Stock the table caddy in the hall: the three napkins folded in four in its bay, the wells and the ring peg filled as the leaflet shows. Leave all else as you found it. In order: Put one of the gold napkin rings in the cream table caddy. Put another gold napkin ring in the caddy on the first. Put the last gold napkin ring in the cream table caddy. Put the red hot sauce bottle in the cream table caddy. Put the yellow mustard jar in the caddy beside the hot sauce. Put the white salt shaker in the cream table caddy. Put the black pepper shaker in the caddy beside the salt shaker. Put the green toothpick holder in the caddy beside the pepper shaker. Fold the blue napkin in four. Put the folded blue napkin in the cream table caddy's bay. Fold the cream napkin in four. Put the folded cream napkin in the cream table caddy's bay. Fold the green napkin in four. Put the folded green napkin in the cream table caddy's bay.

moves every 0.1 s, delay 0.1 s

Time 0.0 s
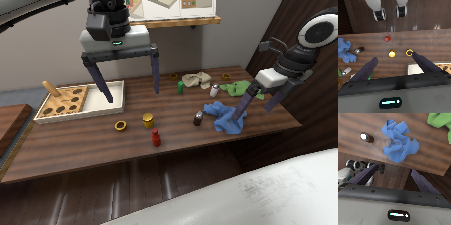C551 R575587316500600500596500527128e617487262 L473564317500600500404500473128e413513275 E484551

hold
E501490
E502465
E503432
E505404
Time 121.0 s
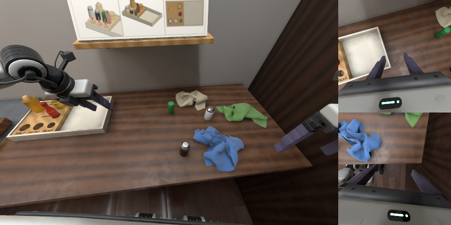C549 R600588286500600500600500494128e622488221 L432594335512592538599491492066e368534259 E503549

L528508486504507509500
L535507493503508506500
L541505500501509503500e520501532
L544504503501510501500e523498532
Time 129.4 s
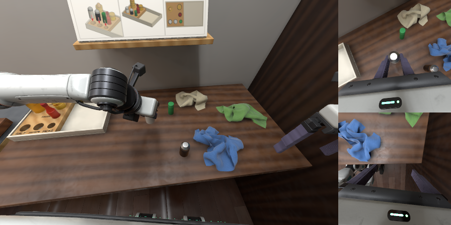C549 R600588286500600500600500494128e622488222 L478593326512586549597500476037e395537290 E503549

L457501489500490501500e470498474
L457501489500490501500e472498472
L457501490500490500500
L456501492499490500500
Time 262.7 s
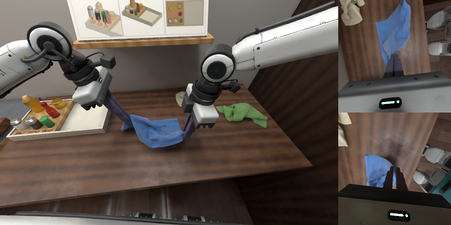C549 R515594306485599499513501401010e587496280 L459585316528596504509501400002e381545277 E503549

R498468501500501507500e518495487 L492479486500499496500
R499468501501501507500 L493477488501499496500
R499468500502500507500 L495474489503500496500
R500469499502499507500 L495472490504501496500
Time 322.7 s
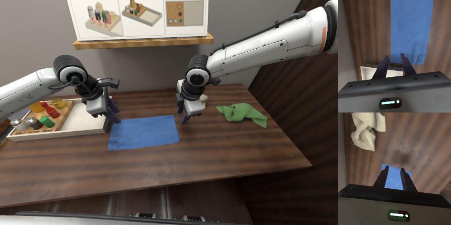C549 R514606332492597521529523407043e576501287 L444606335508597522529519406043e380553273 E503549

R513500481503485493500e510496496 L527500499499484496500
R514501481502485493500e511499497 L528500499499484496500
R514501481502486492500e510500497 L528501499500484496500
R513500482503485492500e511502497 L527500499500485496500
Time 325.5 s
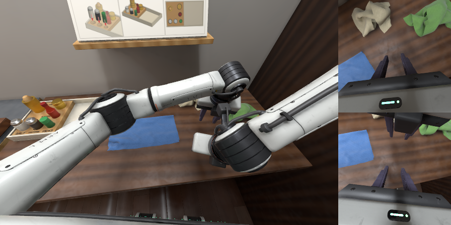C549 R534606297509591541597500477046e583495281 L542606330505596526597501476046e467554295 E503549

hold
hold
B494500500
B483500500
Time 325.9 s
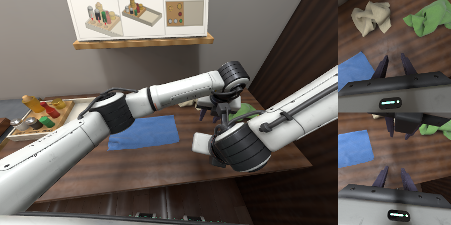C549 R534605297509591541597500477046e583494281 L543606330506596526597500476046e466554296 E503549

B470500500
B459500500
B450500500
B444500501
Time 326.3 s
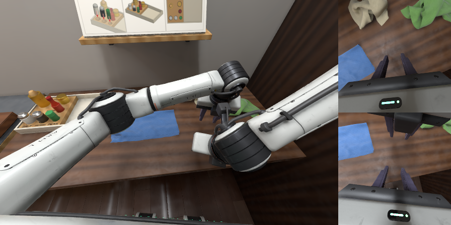C549 R534606296509591541597500477046e583494281 L542606330506596526597500476046e466554295 E503549

B439500501
B437500500
B438500500
B441500500
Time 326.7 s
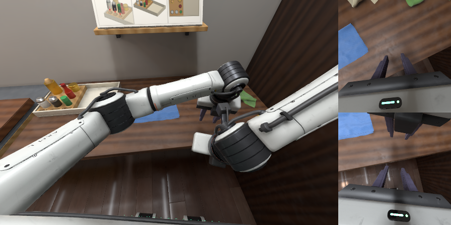C549 R534605297509591541597500477046e583494281 L543606330506596526597500476046e466554296 E503549

B446500500
B454500500
B463500501
B474500500
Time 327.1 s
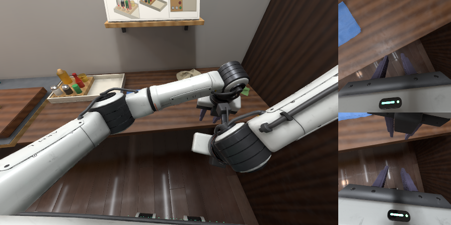C549 R534605297509590542597501477046e583495280 L543606330506596527597500476046e466554294 E503549

B486500500
B496500503
B501500513
B501500526
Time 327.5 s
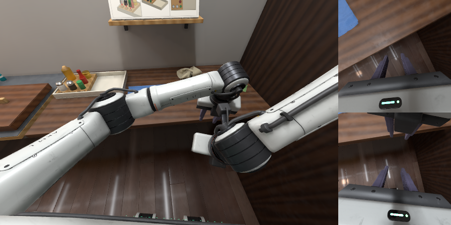C549 R534605297509591541597501477046e583495281 L542606330506596527597500476046e466554296 E503549

B500500541
R499499500 L499499500 B499500553
B499500562
R499500500 B500500567
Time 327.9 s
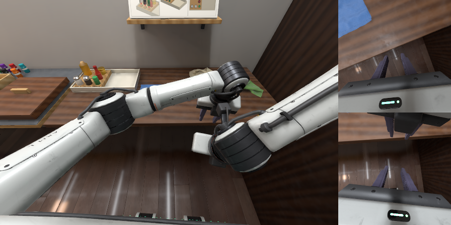C549 R534605297509591541597501477046e583494281 L542606330506596527597500476046e466554296 E503549

L499500500 B500500570
B500500569
B500500566
B500500559
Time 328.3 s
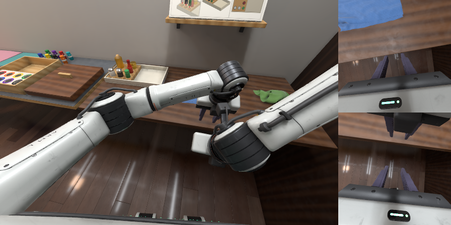C549 R534605297509591541597500477046e583494281 L542606330506596526597500476046e466554296 E503549

L501500500 B500500548
B500500536
B500500522
R501500500 L501500500
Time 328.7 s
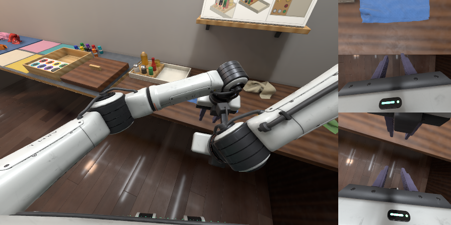C549 R534605297510591541597500477046e583494281 L542606330506596526597500476046e466554296 E503549

Re499497499 L501500499 B507500498
R501500499 L501500499 B518500494
B530500491
B541500488
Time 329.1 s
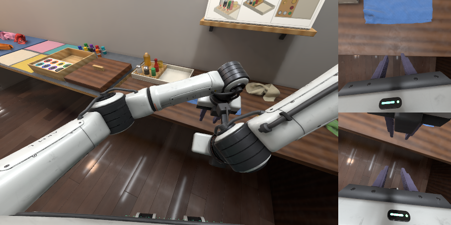C548 R534605297509590542597501477046e582494282 L543606330506596527597500476046e466554296 E503549

B550499485
B556499483
B560499481
B563499480
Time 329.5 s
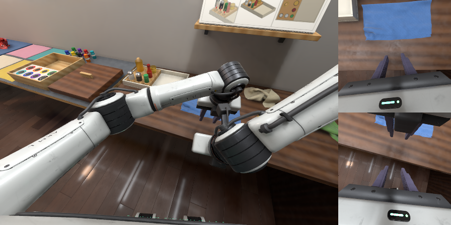C549 R534606296509591541597501477046e583494284 L542606330506596527597500476046e467554299 E503549

L501500500 B564499480
B562499481
L500500500 B557499482
B550499484
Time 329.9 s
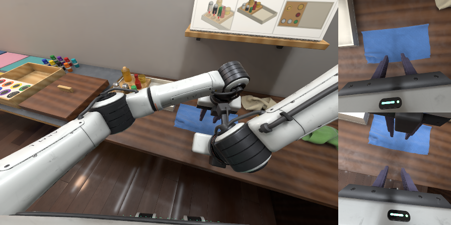C549 R534606296509591541597500477046e582494281 L543606330506596526597500476046e466554295 E503549

B541499487
B532500490
B521500494
B509500497
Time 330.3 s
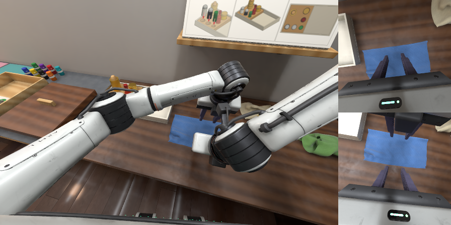C549 R534606296509591541597501477046e582494280 L543606330506596526597500476046e466554295 E503549

hold
hold
hold
hold
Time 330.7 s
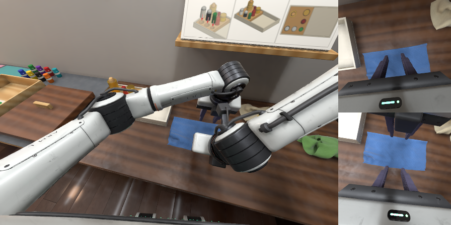C549 R534605297509591541597501477046e583494281 L543606330506596526597500476046e466554296 E503549

hold
R500500500
hold
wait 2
R500502501 L500502501
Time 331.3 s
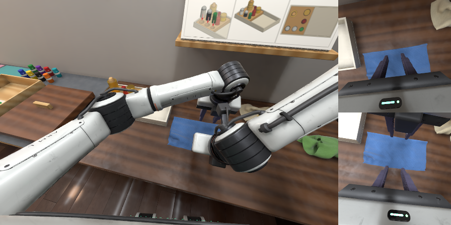C549 R534606296509591541597500477046e582494281 L543606330506596526597500476046e466554296 E503549

R501505502 L500505502
R501509504 L500508503
R502511506e504515507 L501511504
R502514507e510523509 L501514505
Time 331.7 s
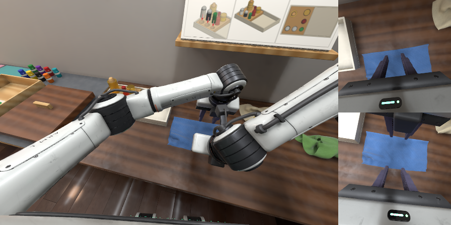C549 R535608298509591541597500477046e582496282 L543609331506596526597500476046e466555295 E503549

R503516507e512528509 L500516505
R503517507e512529508 L501517506
R502517508e511529507 L501516506500499500500
R502515507e509527504 L501515504
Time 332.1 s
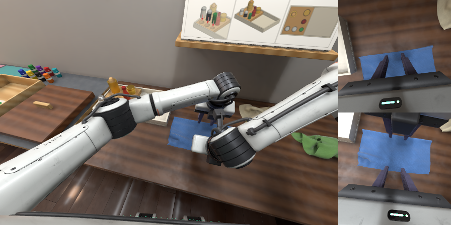C549 R536616301509591541597500477046e587507286 L543616334506596526597500477046e467557294 E503549

R501513505e505519503 L500513504499500500500
R501509503e501511502 L500510503
R501506502 L501506502
hold
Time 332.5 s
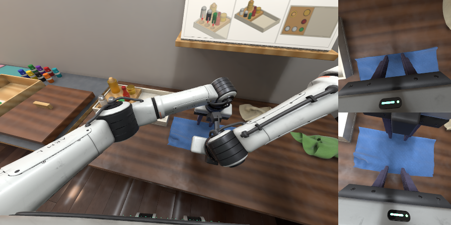C549 R536621303509591541597500477046e590516287 L543621335506597525597500477046e468559293 E503549

R500501500
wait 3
L500501500
R500501501 L500503501
R500502501 L500504501
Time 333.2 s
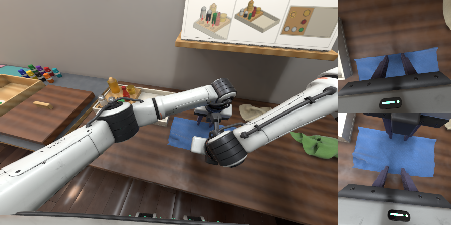C549 R536621303509591541597501477046e590516288 L543622335506597525597500477046e469559293 E503549

L500504501
L500504501
R500501500 L500504501
R500501501500500499495 L501504501500500500495
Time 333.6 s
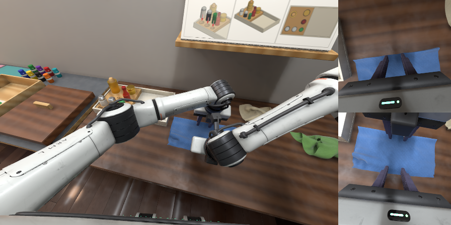C549 R537622303509591541597501477046e590517288 L543623336506597525597500477046e469560293 E503549

R500501501
R500502501
R501502501
L499504500
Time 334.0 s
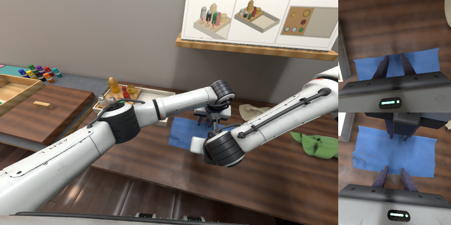C549 R537623304510591541597500477046e589517288 L544623336506597525597500477041e469560293 E503549

R500501501
R500501501
R501501501
R501502501500500500495 L499505501499500500494
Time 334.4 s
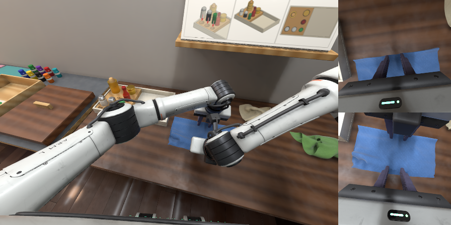C549 R537623304510591541597500477041e589518288 L544623336506596526597500477041e469560293 E503549

hold
R500502501 L499504500
hold
hold
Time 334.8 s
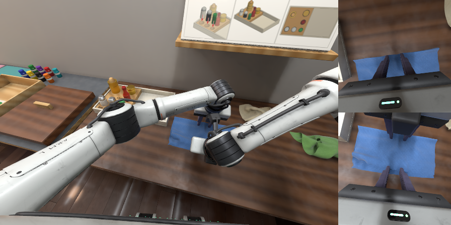C549 R537623304510590541597500477036e589518288 L544623336506597525597500477041e469560293 E503549

R501503501 L499505501
R501503501500500500495 L499505501500500500495
L499504500
hold
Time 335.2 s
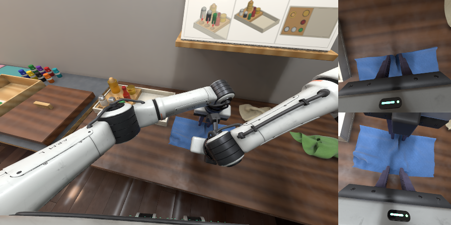C549 R537623304510590542597500477036e590518289 L544623336506597525597500476031e469560293 E503549

hold
L499505500
hold
R501502500499500500494 L499505500499500500495
R501503501
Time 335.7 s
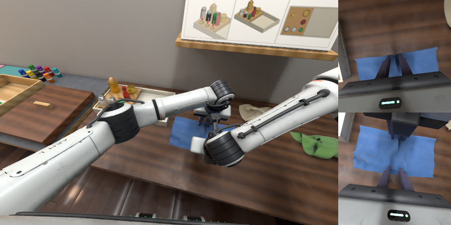C549 R537623304510590542597500477025e590518288 L544623336506596526597500476030e469560293 E503549

R500503501
L500504500500499501500
hold
hold
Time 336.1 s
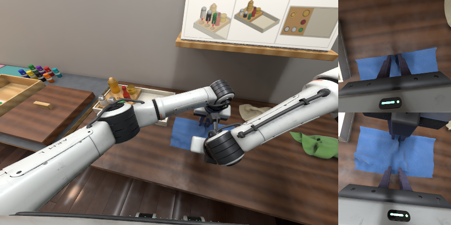C549 R537623305510590541597500477025e590518288 L544623336506597525597500477026e469560293 E503549

L499505501
hold
R500503500500500500495 L499504500499500500494
hold
L499504500500500500500
